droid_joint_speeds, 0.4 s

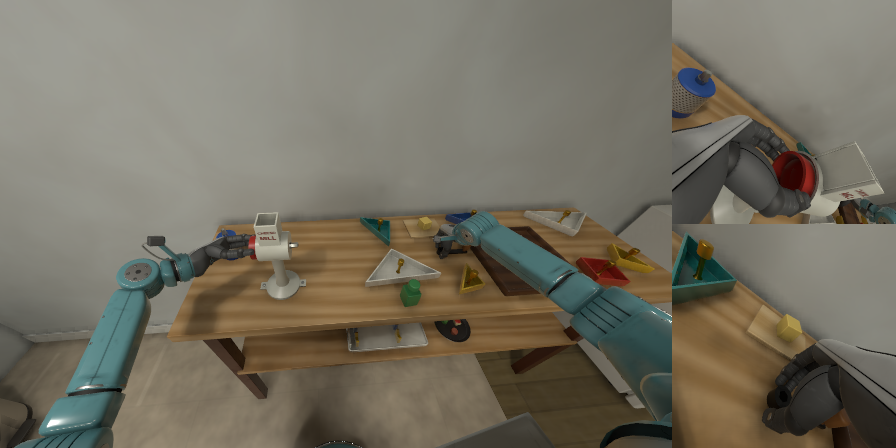R joints 33 52 -32 74 35 -53 39, 543 -492 15, 0 0 -100, 91 -42 0, 32, tips 15 23 124, 21 70 125, 4 70 125. L joints 32 15 -10 75 88 -64 37, 553 89 172, -17 -98 1, -91 17 38, 51, tips 16 -14 125, 21 -79 125, 4 -80 125. Torso joints 378. Base. Head -14 41. Camera 127 -20 583, 73 -18 -66, -24 -97 0

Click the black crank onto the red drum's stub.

[0.00, 0.00, 0.00, 0.00, 0.00, 0.00, 0.00, 0.95, 0.000, 0.000, -0.001, 0.000, -0.006, -0.002, 0.000, -0.005, -0.001, 0.00, 0.00, 0.00, 0.00, 0.00, 0.00, 0.00, 0.62, 0.000, 0.000, 0.000, 0.000, 0.000, 0.000, 0.000, 0.000, 0.000, 0.000, 0.000, 0.000, 0.000, 0.00, 0.00]
